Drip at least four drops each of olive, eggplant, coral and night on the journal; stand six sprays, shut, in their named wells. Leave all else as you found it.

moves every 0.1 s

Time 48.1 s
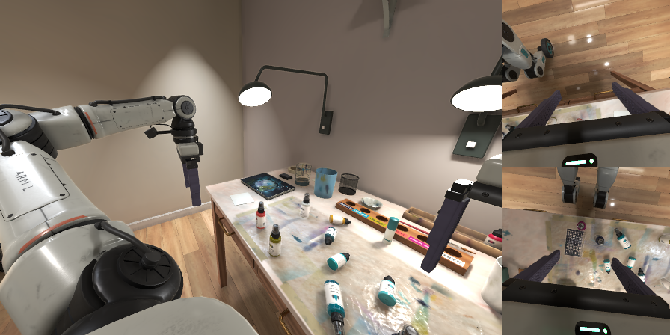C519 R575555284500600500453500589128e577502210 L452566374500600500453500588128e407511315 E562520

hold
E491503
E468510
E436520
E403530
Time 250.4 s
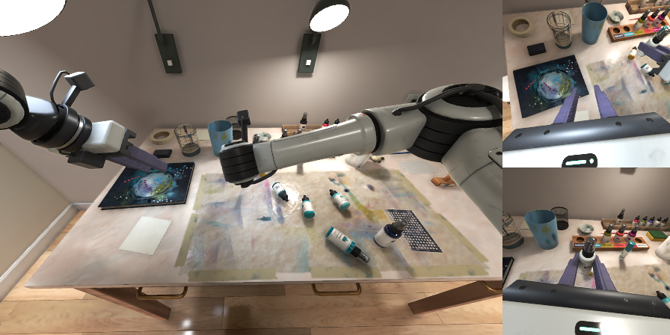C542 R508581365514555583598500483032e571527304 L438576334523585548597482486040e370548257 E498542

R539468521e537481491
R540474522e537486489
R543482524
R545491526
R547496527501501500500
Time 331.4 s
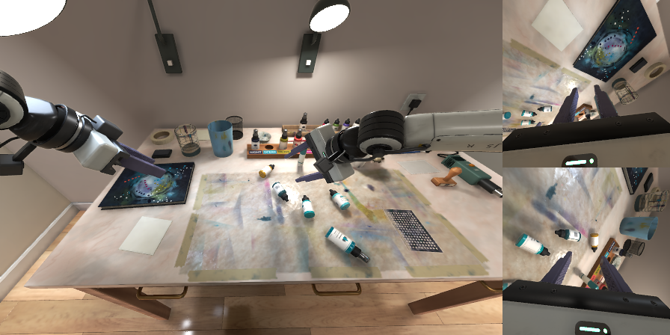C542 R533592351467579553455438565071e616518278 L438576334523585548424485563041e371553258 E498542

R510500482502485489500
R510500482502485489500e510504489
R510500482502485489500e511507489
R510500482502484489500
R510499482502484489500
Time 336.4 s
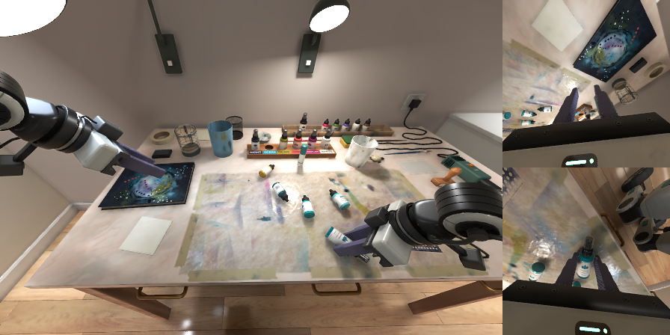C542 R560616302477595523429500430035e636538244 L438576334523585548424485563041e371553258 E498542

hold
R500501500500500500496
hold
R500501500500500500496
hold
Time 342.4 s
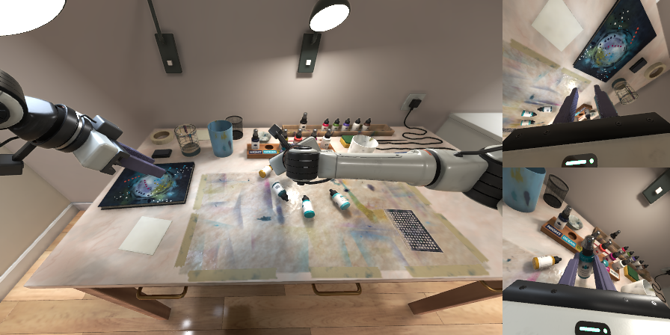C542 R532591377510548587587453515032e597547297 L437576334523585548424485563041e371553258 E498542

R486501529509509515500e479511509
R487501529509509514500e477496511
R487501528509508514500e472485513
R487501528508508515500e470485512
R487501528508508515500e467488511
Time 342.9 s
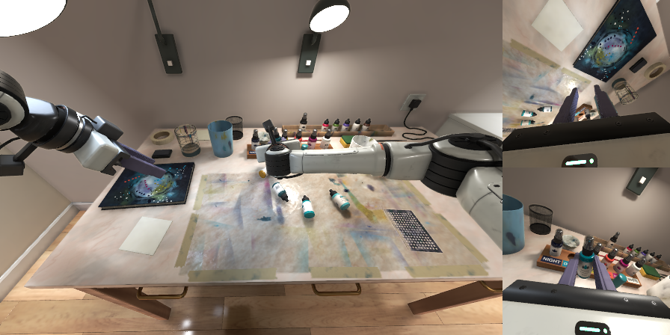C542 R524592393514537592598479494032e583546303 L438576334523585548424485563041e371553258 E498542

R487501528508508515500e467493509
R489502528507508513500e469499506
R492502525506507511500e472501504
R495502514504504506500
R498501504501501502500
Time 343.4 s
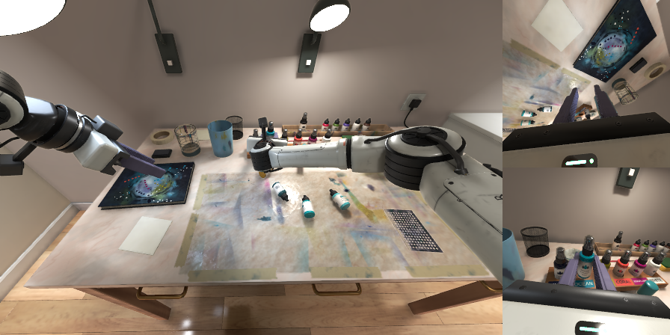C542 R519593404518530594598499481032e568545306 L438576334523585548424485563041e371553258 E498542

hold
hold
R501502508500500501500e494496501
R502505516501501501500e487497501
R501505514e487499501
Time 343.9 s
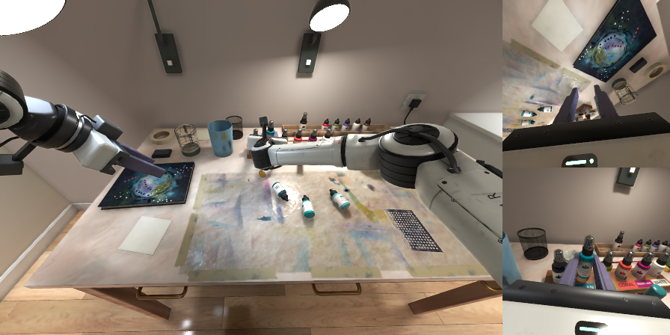C542 R520594409519529594598500481032e565544306 L437576334523585548424485563041e371553258 E498542

R501504508e493498500
R501501504e497498500
hold
hold
hold
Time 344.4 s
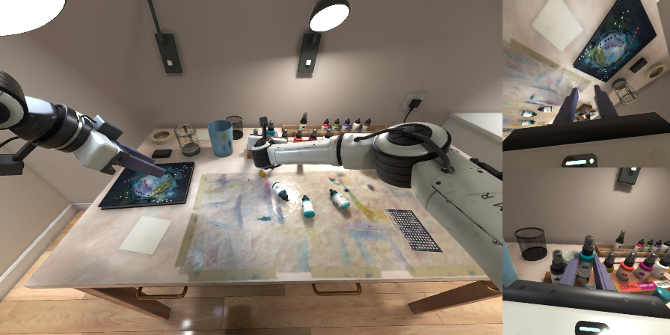C542 R520595410518529594598500481032e563543306 L438576334523585548424485563041e371553258 E498542

hold
hold
hold
R500500500
R500502500
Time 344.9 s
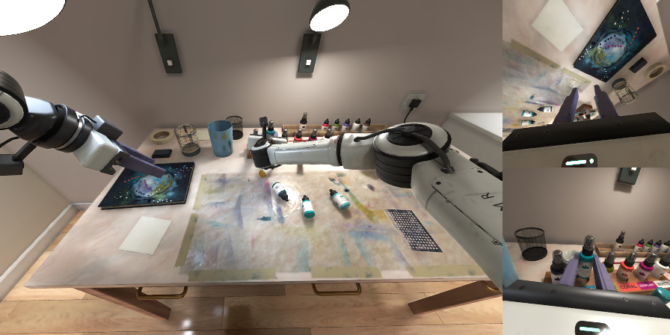C542 R520595410519529594598500481032e563544306 L438576334523585548424485563041e371553258 E498542

R499505500500500501500
R499506500
R499505500
R499505499
R500505499
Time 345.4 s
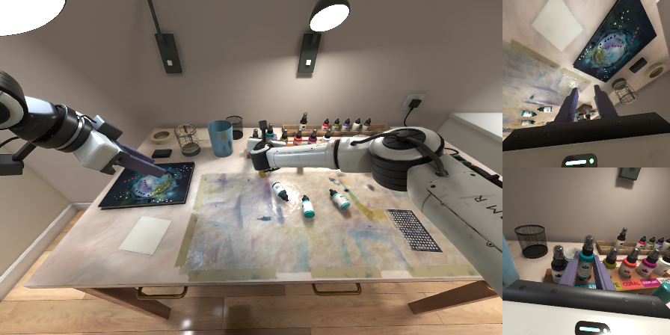C542 R520598410518530594598501481032e562545306 L438576334523585548424485563041e371553258 E498542

R500505500
R500505500
R500506500
R500506500
R500505500
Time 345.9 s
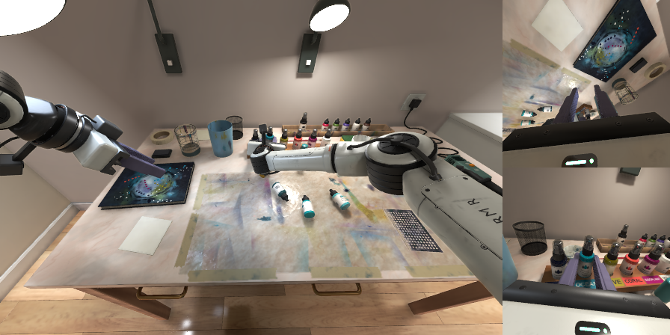C542 R520601410518530594598501481032e561548306 L438576334523585548424485563041e371553258 E498542

R500505500
R500505500
R500505500
R500505499
R500505499
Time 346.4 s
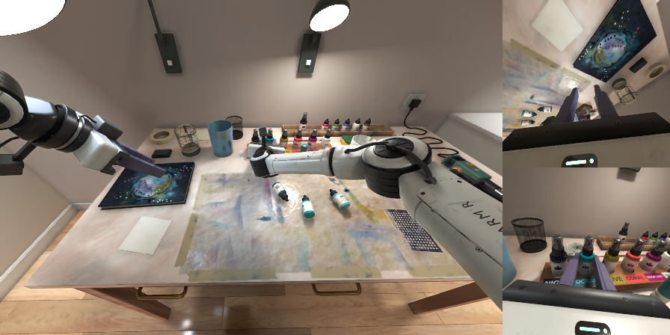C542 R520604410518530594598501481032e560549306 L438576334523585548424485563041e371553258 E498542

hold
hold
R500501500500500500510
hold
hold
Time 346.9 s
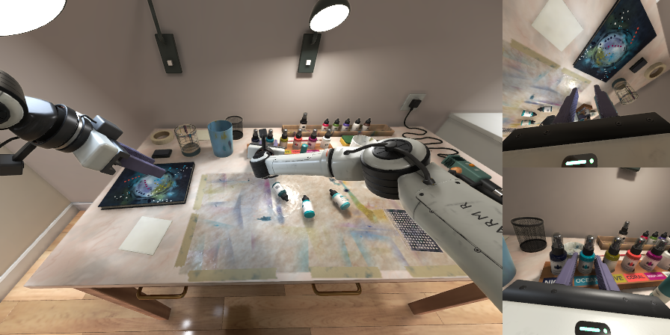C542 R520604410518529594598501481042e560550306 L438576334523585548424485563041e371553258 E498542

hold
hold
R499497497
R498494491
R496489481
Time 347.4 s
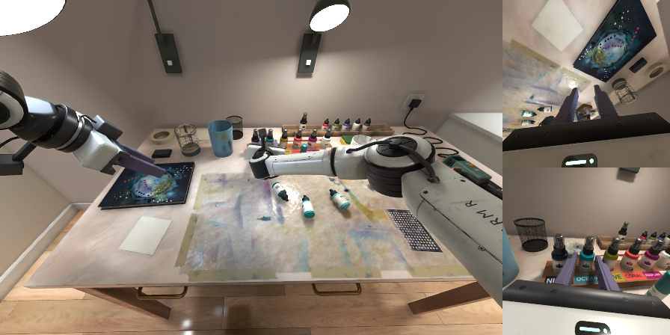C542 R519603407518529594598501481042e561549306 L438576334523585548424485563041e371553258 E498542

R494483471500500500528e512481501
R493479464
R493477460e510478501
R493478461e502473500
R493479463e500474499
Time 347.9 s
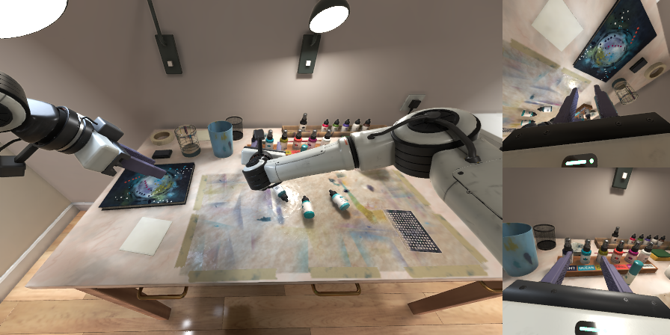C542 R515592387518529594598501481070e567538306 L437577334523585548424485563041e371553258 E498542

R494484471e499484499
R497491482
R499494491
hold
hold
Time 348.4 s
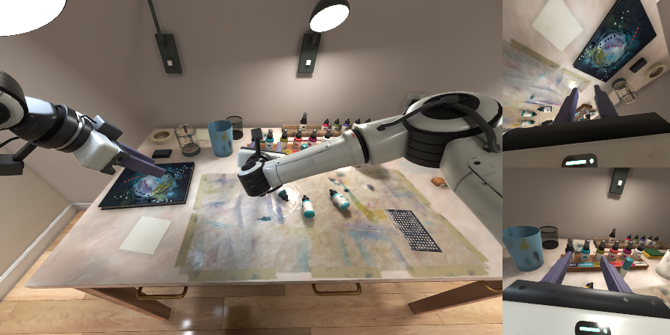C542 R514587380518529594598501481070e567532306 L438576334523585548424485563041e371553258 E498542

hold
hold
hold
hold
hold
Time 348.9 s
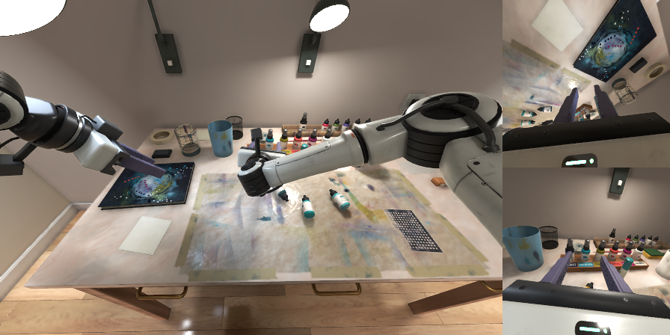C542 R514587380518529594598501481070e567532306 L438576334523585548424485563041e371553258 E498542

hold
hold
hold
hold
hold
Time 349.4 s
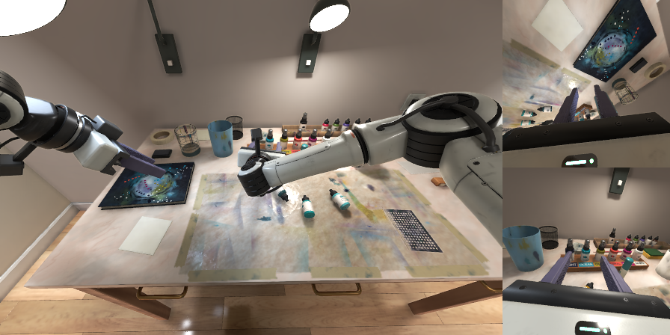C542 R514587380518529594598501481070e567532306 L438576334523585548424485563041e371553258 E498542

hold
hold
hold
hold
hold
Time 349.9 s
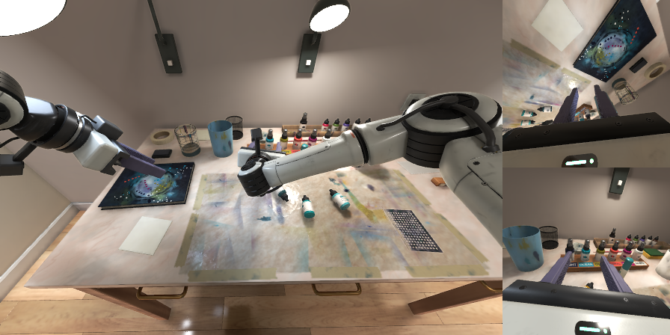C542 R514587380518529594598501481070e567532306 L438576334523585548424485563041e371553258 E498542

hold
hold
hold
hold
hold
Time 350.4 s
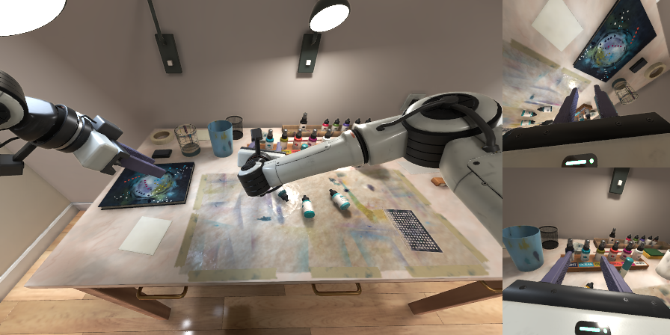C542 R514587380518529594598501481070e567532306 L438576334523585548424485563041e371553258 E498542

hold
hold
hold
hold
hold
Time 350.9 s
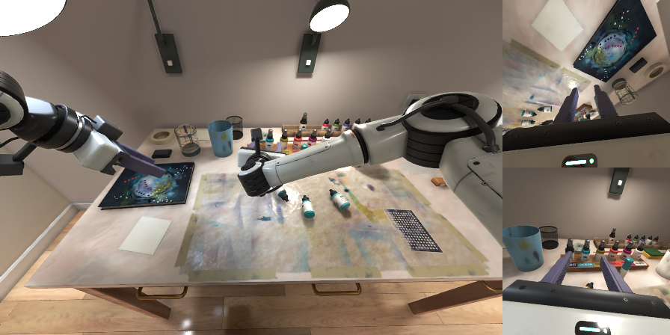C542 R514587380518529594598501481070e567532306 L438576334523585548424485563041e371553258 E498542

hold
hold
hold
hold
hold
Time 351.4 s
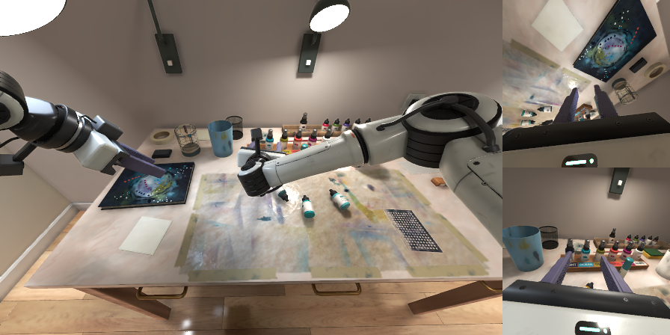C542 R514587380518529594598501481070e567532306 L438576334523585548424485563041e371553258 E498542

hold
hold
hold
hold
hold
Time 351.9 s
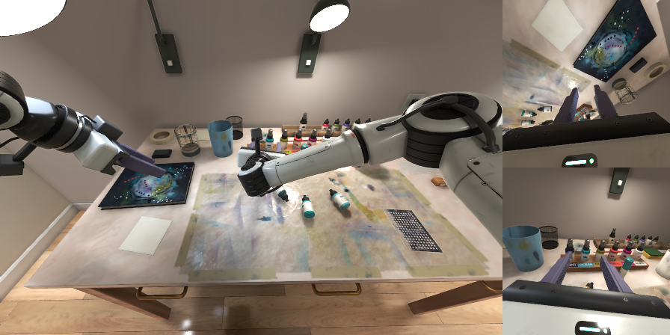C542 R514587380518529594598501481070e567532306 L438576334523585548424485563041e371553258 E498542

hold
hold
hold
hold
hold
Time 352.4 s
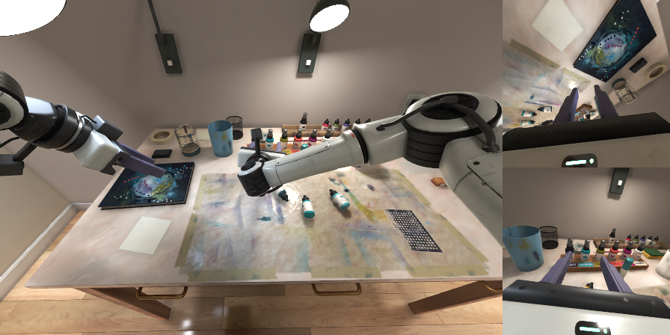C542 R514587380518529594598501481070e567532306 L438576334523585548424485563041e371553258 E498542

hold
hold
hold
hold
hold
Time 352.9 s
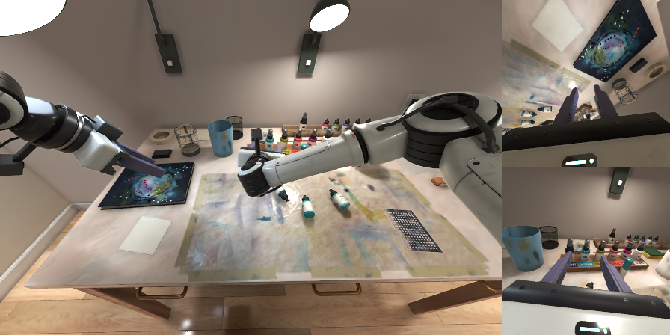C542 R514587380518529594598501481070e567532306 L438576334523585548424485563041e371553258 E498542

done
